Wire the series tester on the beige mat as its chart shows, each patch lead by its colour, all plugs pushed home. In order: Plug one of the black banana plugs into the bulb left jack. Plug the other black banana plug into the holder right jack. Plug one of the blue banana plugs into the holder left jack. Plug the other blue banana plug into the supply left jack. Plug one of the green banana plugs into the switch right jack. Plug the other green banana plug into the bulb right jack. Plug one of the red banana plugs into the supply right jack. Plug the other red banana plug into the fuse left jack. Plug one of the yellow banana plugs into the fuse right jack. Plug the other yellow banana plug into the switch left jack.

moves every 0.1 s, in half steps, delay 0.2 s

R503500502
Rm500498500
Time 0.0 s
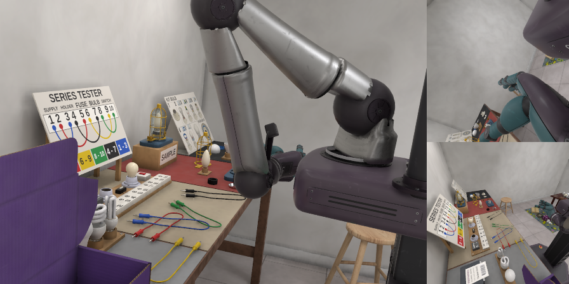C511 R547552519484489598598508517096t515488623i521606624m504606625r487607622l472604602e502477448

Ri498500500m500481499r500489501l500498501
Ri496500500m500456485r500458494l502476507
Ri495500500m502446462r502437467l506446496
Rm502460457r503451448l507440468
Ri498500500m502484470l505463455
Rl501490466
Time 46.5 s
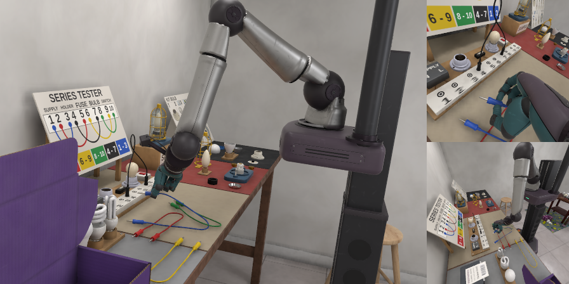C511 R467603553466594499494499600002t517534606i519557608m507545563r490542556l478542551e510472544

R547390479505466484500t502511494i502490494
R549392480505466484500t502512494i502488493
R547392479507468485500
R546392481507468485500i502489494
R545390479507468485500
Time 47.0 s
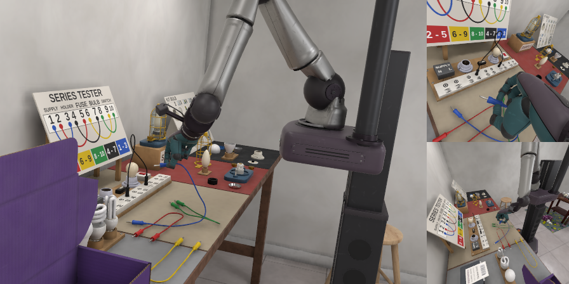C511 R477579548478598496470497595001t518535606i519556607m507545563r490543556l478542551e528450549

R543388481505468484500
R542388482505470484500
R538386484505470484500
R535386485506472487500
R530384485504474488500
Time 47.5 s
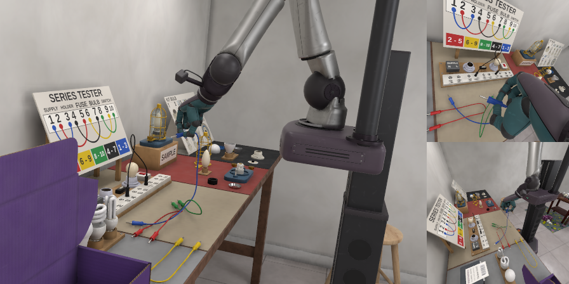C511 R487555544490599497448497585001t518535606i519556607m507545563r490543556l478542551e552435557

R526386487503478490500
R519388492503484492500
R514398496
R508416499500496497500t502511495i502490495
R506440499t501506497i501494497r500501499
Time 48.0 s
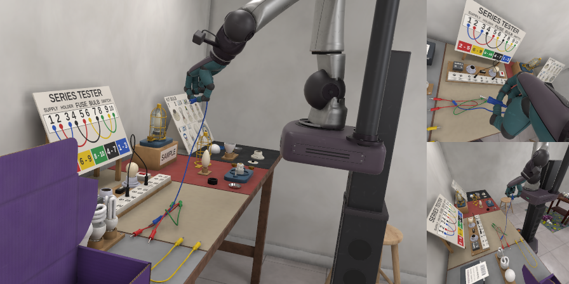C511 R493530540499600500433499574001t518535606i519556607m507545563r490543556l478542551e577429562

R503466502t501504498i501495498
hold
Rt501505498
hold
hold
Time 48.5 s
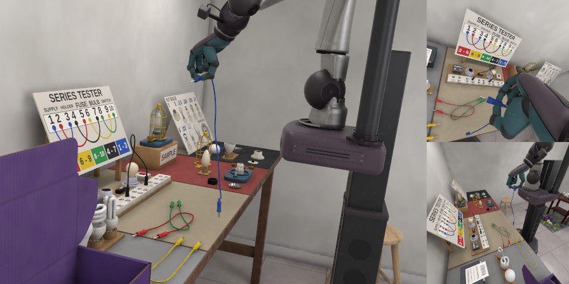C511 R495517540500600500432500573002t518534606i519556608m507545563r490543555l478542550e586429563

hold
hold
R500500503
R500502503
hold
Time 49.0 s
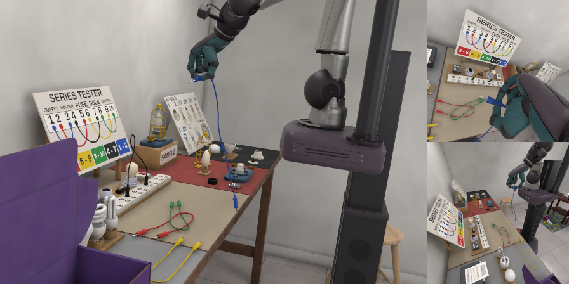C511 R495517540500600500432500573002t518534606i519556608m507545563r490543555l478542550e585429563

hold
hold
hold
hold
hold
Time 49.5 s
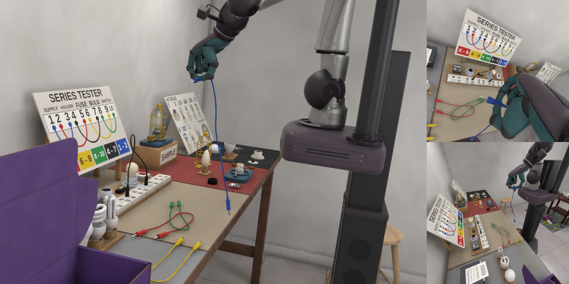C511 R494518540500600500432500573002t518534606i519556608m507545563r490543555l478542550e585429563

hold
hold
hold
hold
hold
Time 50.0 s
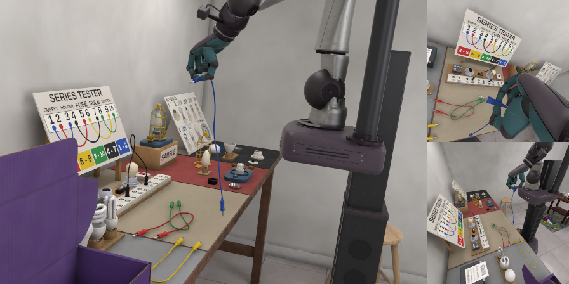C511 R494518540500600500432500573002t518534606i519556608m507545563r490543555l478542550e585429563

hold
hold
hold
hold
hold
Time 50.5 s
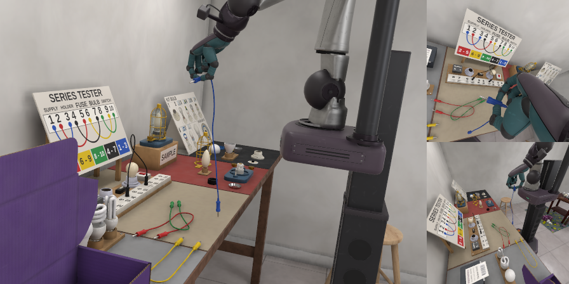C511 R494518540500600500432500573002t518534606i519556608m507545563r490543555l478542550e585429563

hold
hold
hold
hold
hold
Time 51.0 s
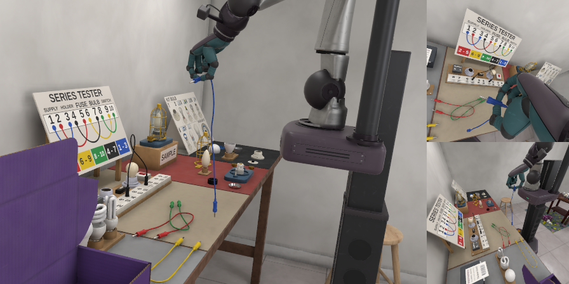C511 R494518540500600500432500573002t518534606i519556608m507545563r490543555l478542550e585429563

hold
hold
hold
hold
hold
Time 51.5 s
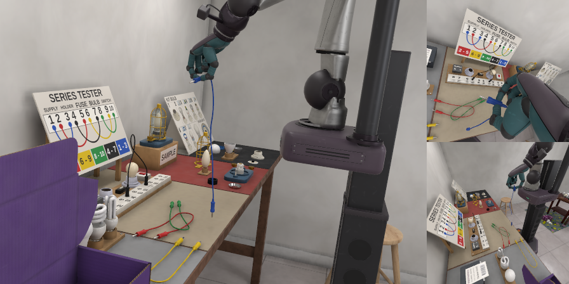C511 R494518540500600500432500573002t518534606i519556608m507545563r490543555l478542550e585429563

hold
hold
hold
hold
hold
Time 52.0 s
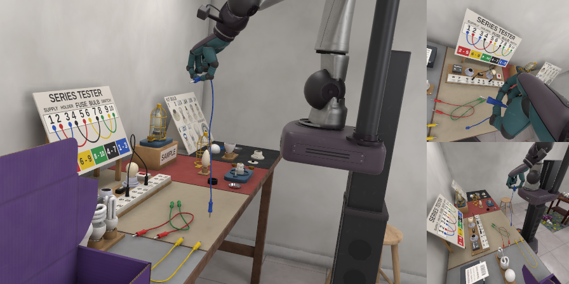C511 R494518540500600500432500573002t518534606i519556608m507545563r490543555l478542550e585429563

hold
hold
hold
hold
hold
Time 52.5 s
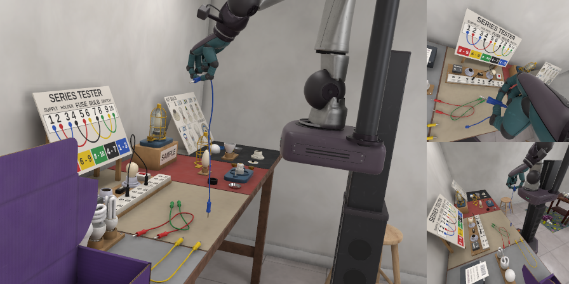C511 R494518540500600500432500573002t518534606i519556608m507545563r490543555l478542550e585429563

hold
hold
hold
Ri500494496
hold
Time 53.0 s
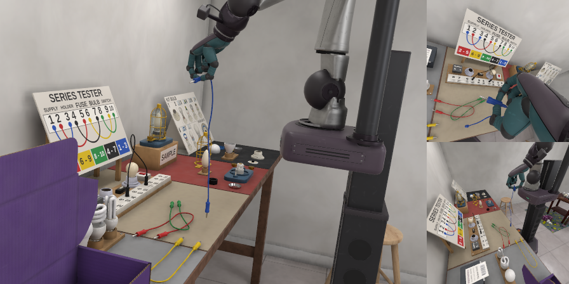C511 R494518540500600500432500573002t518534606i519556608m507545563r490543555l478542550e585429563

hold
hold
hold
hold
hold
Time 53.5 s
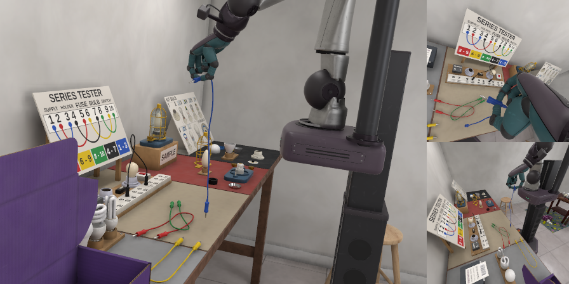C511 R494518540500600500432500573002t518534606i519556608m507545563r490543555l478542550e585429563

hold
hold
hold
hold
hold
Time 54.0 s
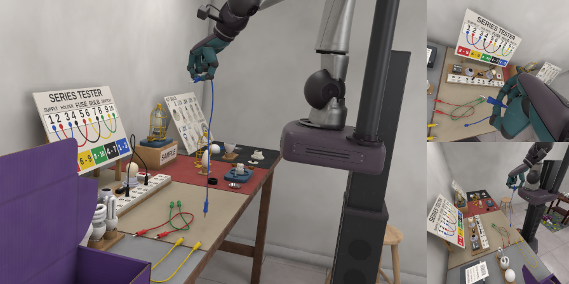C511 R494518540500600500432500573002t518534606i519556608m507545563r490543555l478542550e585429563

hold
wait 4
R508504522
R513512541502498501500
R516526567504496501500
R513540580510490500500
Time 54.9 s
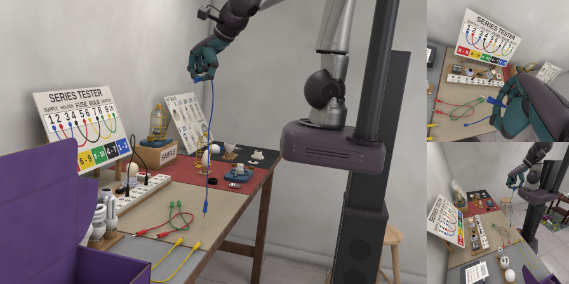C511 R495518542500600500432500573002t518534606i519556608m507545563r490543555l478542550e586429563

R505552581517482501500
R495556570524472502500t501506497i501494496
R486552553529466502500t501508497i501493496
R482546539532464502500t501509496i502491495
R478542528532466502500t501511495i502490494
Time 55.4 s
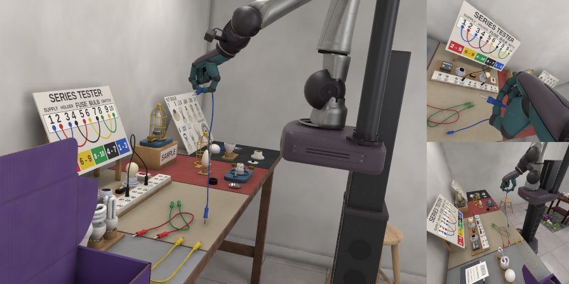C511 R496528558499599511423492563002t518534606i519556607m507545563r490543555l478542550e589429563

R475540521532466502500t501512494i502489493
R472540519532466502500t502512494
R469540516532464502500
R466542517532464502500i497489493
R463542514532464502500
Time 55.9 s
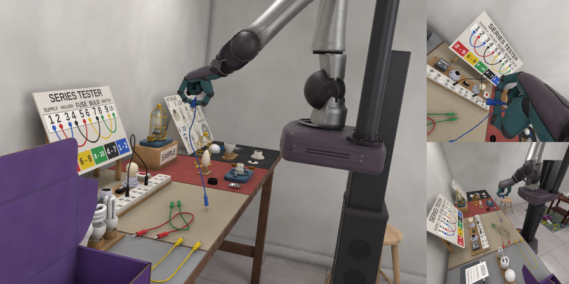C511 R490537564492594533410479537000t517535606i525555607m507545563r490543555l478542550e578429563

R460542512530464504500
R458542508530464504500
R457544506530464504500
R457544506532464502500
R454546507530464504500
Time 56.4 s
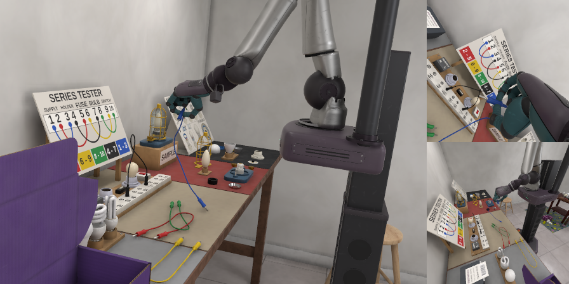C511 R480546567479584551404473506001t518535606i520556607m507545563r490543555l478542550e560432563

R454546507530464504500
R452548505530464504500
R453548504532464502500
R453548504532466502500
R455550505532466502500
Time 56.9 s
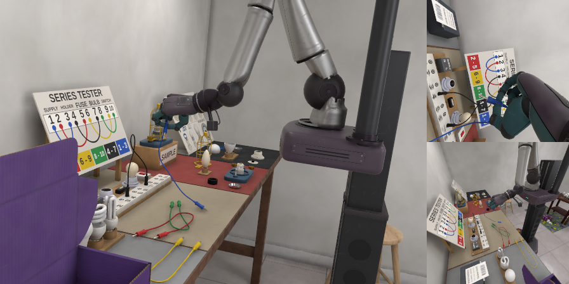C511 R469556569463570561407474473001t518535606i520556607m507545563r490543555l478542550e539441564

R456552503532464502500
R456552503532464502500
R456554503530464504500
R458556502529464502500
R455566502530464501500
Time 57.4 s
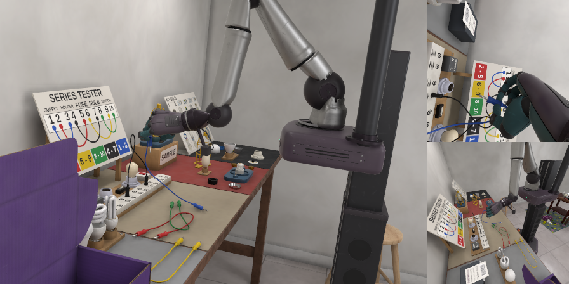C511 R457567569445553564419483445001t518535606i520556607m507545563r490543555l478542550e522454564

R451574504530466501500
R448592504527468501500
R447606506523474503500
R455608505513482503500
R465602503
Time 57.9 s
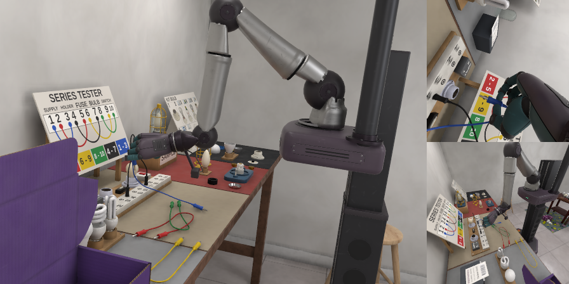C511 R445583570429539558436497423001t518535606i520556607m507545563r490543555l478542550e508471563

R480582502
R490562503500500500500i501489494
R499536502
Rt503508496i499492496
R502502501t503505498i495495497
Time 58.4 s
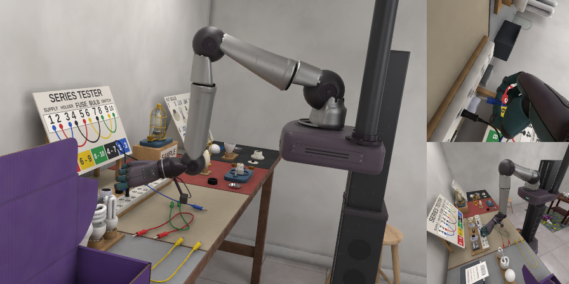C511 R438603570425536556440500420000t518535606i524555607m507545563r490543555l478542550e499492563

Ri495495497
Ri498495497
Ri500496498
hold
hold
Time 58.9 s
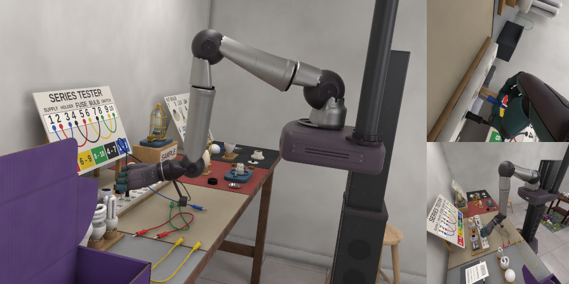C511 R438604570425536556440500420002t520534606i519556608m507545563r490543555l478542550e498494563

R503496500
hold
hold
hold
Rt499505497
